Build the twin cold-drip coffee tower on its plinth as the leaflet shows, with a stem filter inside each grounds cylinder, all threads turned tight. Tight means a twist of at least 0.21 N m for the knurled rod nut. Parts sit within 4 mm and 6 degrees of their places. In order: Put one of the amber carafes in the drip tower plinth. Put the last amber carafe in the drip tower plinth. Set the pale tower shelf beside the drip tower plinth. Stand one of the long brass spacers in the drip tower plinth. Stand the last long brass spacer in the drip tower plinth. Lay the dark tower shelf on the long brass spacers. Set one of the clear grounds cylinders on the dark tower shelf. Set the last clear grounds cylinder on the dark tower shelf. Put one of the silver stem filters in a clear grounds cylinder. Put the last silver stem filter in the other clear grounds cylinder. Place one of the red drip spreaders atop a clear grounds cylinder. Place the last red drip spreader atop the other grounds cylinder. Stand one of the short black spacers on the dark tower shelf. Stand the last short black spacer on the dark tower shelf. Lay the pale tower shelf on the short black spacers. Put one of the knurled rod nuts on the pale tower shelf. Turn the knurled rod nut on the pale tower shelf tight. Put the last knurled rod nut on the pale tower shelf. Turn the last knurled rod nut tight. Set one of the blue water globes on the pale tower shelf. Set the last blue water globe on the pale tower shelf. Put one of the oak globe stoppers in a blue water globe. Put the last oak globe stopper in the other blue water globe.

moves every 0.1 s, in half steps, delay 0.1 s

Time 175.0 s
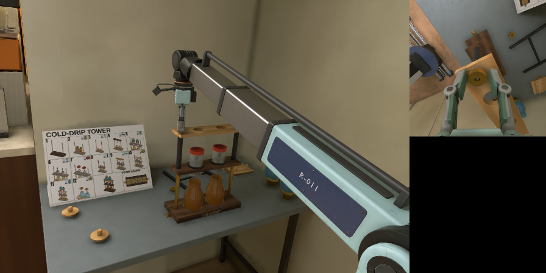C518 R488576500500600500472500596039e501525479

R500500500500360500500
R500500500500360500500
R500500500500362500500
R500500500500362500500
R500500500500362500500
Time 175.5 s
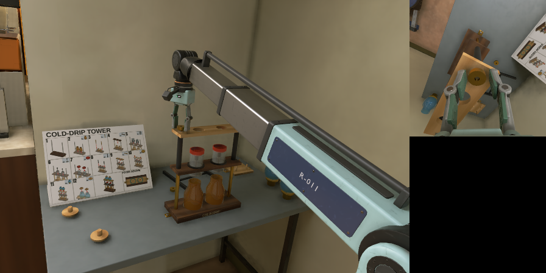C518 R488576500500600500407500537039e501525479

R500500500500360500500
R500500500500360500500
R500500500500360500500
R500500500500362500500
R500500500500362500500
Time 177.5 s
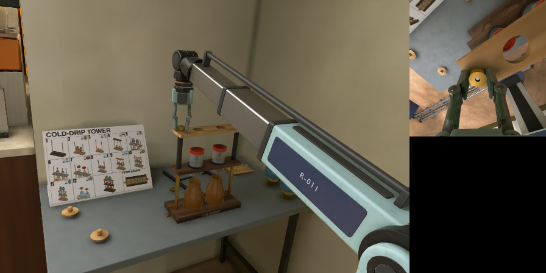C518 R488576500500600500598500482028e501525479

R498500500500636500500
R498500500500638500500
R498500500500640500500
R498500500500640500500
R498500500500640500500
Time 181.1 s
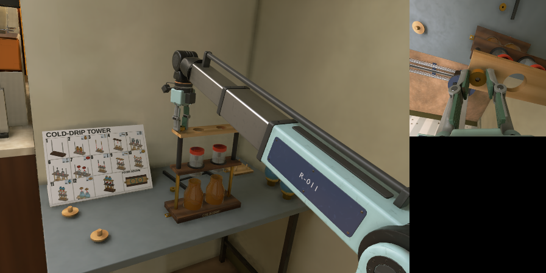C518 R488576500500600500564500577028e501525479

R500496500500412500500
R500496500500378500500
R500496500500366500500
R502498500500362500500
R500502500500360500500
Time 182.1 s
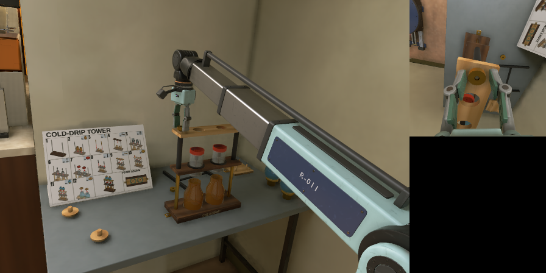C518 R488575500500600500422500563039e501525479

R500500500500360500500
R500500500500360500500
R500500500500360500500
R500500500500362500500
R500500500502362500500
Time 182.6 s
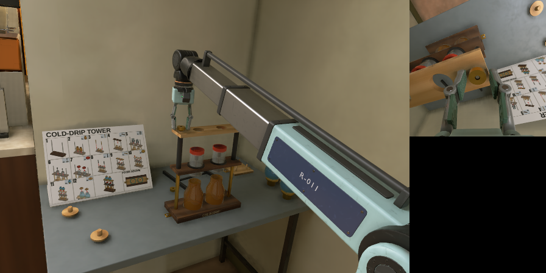C518 R488575500500600500409500459039e501525479

R500500500502360500500
R500500500500360500500
R500500500500360500500
R500500500500362500500
R500500500500362500500
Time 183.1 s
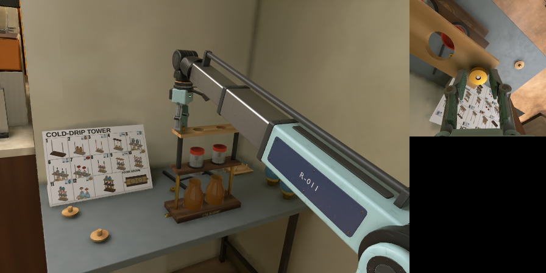C518 R488575500500600500476500403039e501525479

R500500500500360500500
R500500500500360500500
R500500500500360500500
R500500500500362500500
R500500500502362500500
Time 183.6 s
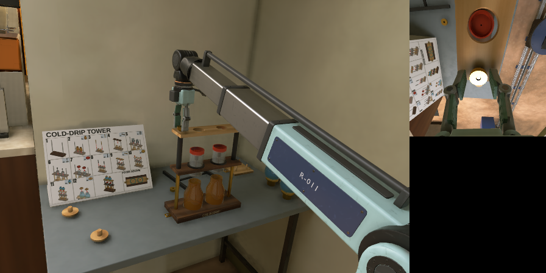C518 R488575500500600500576500435039e501525479

R500500500500362500500
R500500500500376500461
R500500500500450500500
R500500500500534500500
R500500500500600500500
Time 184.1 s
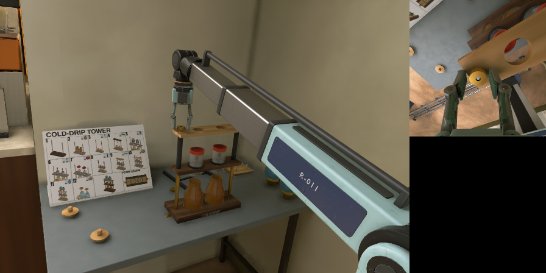C518 R488575500500600500600500503029e501525479

R498500500500628500500
R498500500500636500500
R498500500500638500500
R498500500500640500500
R498500500502640500500
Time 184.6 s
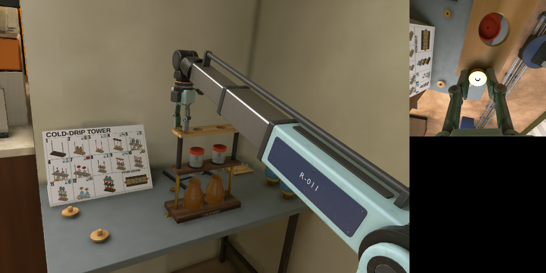C518 R489576500500600500564500424028e501525479

R498500500500640500500
R496500501500640500500
R496500501500640500500
R496500501502640500500
R496500501502640500500
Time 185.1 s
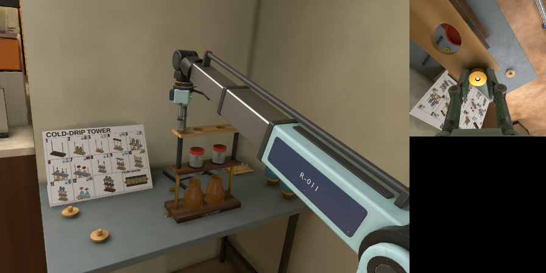C518 R489576499500600500470500405028e501525479

R498500502502640500500
R497498504502640500500
R497498504502640500500
R497498504502640500500
R497498504502640500500
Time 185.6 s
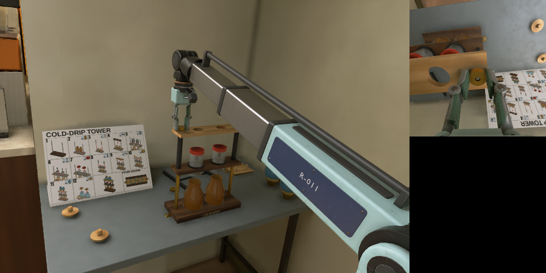C518 R489576499500600500406500465028e501525479

R497498504502640500500
R499498504502640500500
R499498504502640500500
R499498504500640500500
R499498504500640500500
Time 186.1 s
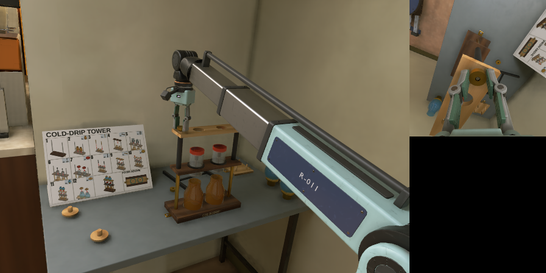C518 R488576499500600500426500568028e501525479

R500498502500640500500
R502498502500640500500
R502498502500640500500
R502498502500638500500
R502498502500632500500
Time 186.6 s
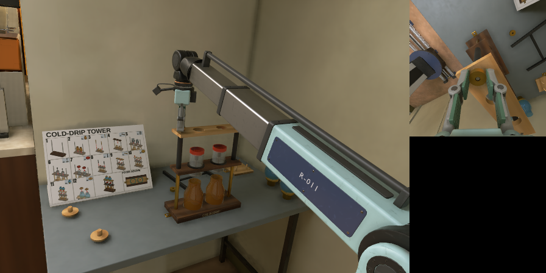C518 R488576499500600500518500598028e501525479

R502498500500594500500
R500498500500552500500
hold
hold
hold
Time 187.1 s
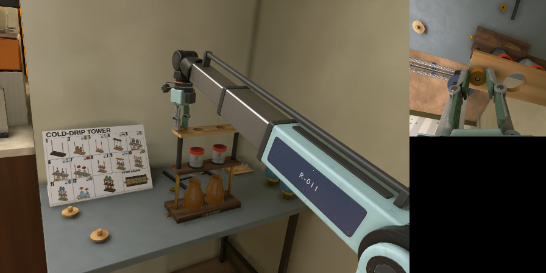C518 R488576500500600500564500577028e501525479

hold
R500498500500456500510
R500498500500412500500
R500498500500376500500
R502498500500366500500
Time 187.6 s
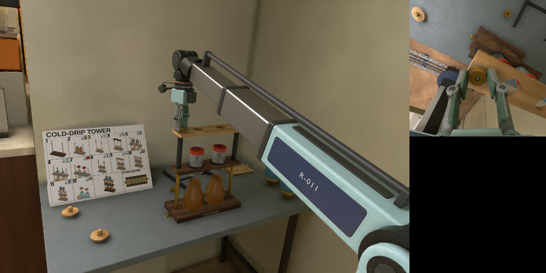C518 R488576500500600500539500592039e501525479

R500500500500362500500
R500500500500362500500
R500500500500360500500
R500500500500360500500
R500500500500360500500
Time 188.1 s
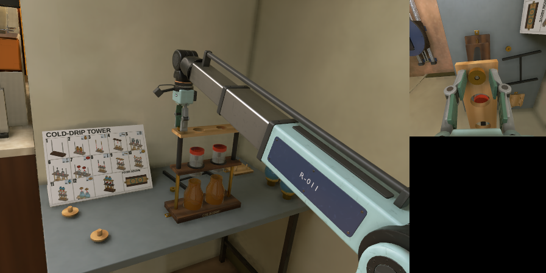C518 R488575500500600500436500577038e501525479

R500500500500360500500
R500500500500362500500
R500500500500362500500
R500500500500362500500
R500500500500360500500
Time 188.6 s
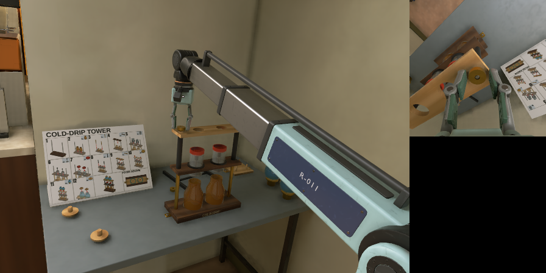C518 R488575500500600500400500498038e501525479

R500500500500360500500
R500500500500360500500
R500500500500360500500
R500500500500362500500
R500500500500362500500
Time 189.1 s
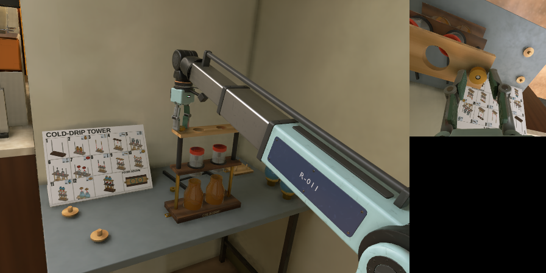C518 R488575500500600500457500410038e501525479

R500500500500362500500
R500500500500360500500
R500500500500360500500
R500500500500360500500
R500500500500360500500
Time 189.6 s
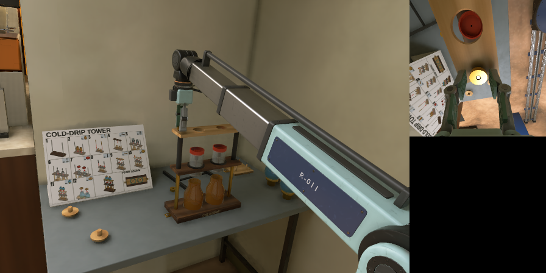C518 R488575500500600500553500415038e500525479

R500500500500360502500
R500500500500362502500
R500500500500362500500
R500500500500376500461
R500500500500450500500
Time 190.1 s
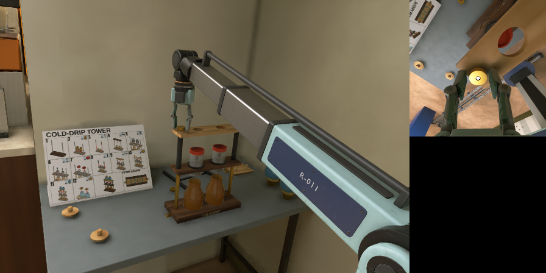C518 R488575500500600500600500497038e501525479

R500500500500536500500
R500500500500600500500
R498500500500628500500
R498500500500636500500
R498500500500638500500
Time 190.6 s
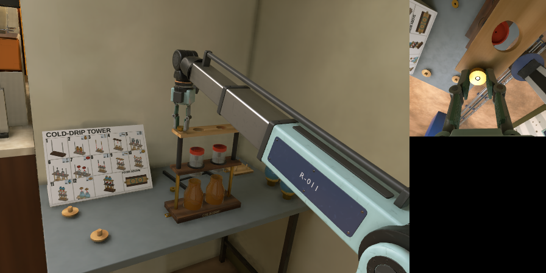C518 R489575500500600500584500446027e501525479

R498500500500638500500
R498500500500640500500
R498500500500640500500
R498500502500640500500
R498500502500640500500
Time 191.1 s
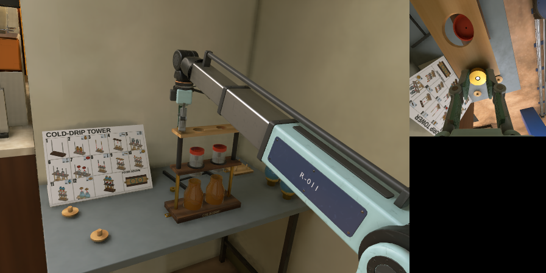C518 R489575499500600500499500400027e501525479

R498500502500640500500
R498500502500638500500
R498500502500638500500
R498500502500638500500
R497500504500640500500
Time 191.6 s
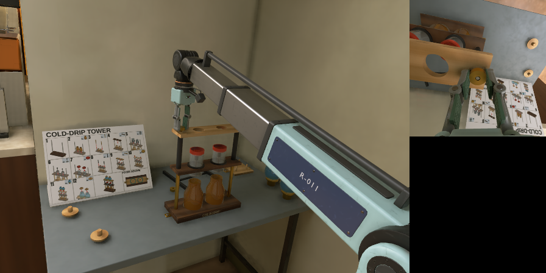C518 R489576499500600500421500438027e501525478

R497500504500640500500
R497500504500640500500
R497500504500640500500
R499500504500640500500
R499500504500640500500
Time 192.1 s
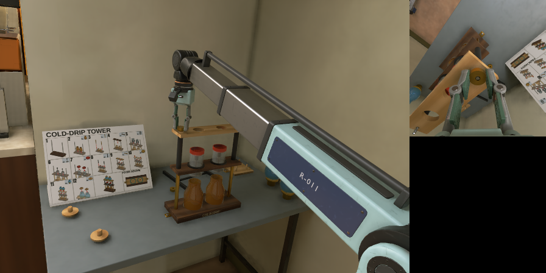C518 R488576499500600500410500543027e501525478

R499500504500640500500
R499500504500640500500
R500500502500638500500
R500498502500638500500
R502498502500640500500
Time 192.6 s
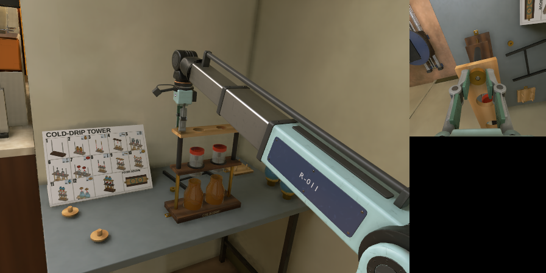C518 R488576499500600500478500597027e501525478

R502498502500640500500
R502498502500632500500
R502498500500594500500
R500498500500552500500
hold
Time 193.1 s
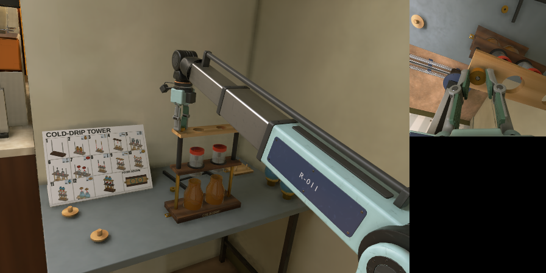C518 R488576500500600500562500578027e501525479

hold
hold
hold
R500498500500456500512
R500498500500412500500
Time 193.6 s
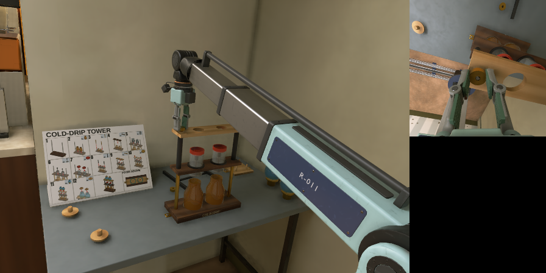C518 R488576500500600500560500580027e501525479

R500498500500376500500
R500498500500366500500
R500500500500362500500
R500502500500362500500
R502502500500360500500
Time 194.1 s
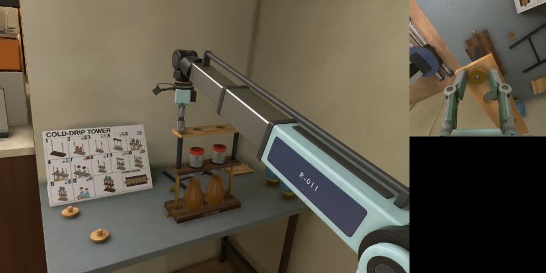C518 R488575500500600500472500596039e501525479

R500500500500360500500
R500500500500360500500
R500500500500360500500
R500500500500362500500
R500500500500362500500
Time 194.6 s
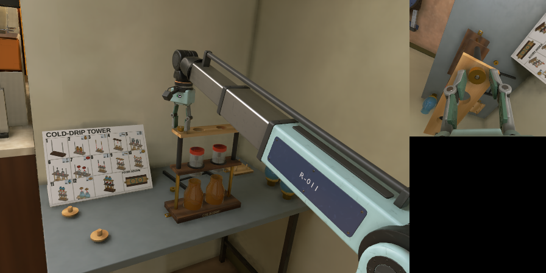C518 R488576500500600500404500527039e501525479

R500500500500362498500
R500500500500360498500
R500500500500360500500
R500500500500360500500
R500500500500360500500
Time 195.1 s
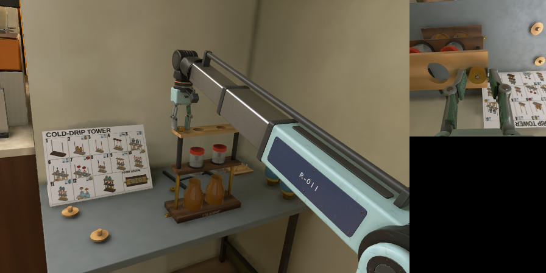C518 R488575500500600500425500434039e501525479

R500500500500362500500
R500500500500362500500
R500500500500362500500
R500500500500360500500
R500500500500360500500
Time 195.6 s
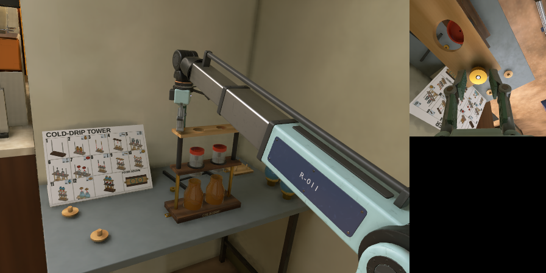C518 R488575500500600500515500401039e501525479

R500500500500360500500
R500500500500360500500
R500500500500360500500
R500500500502362500500
R500500500502362500500
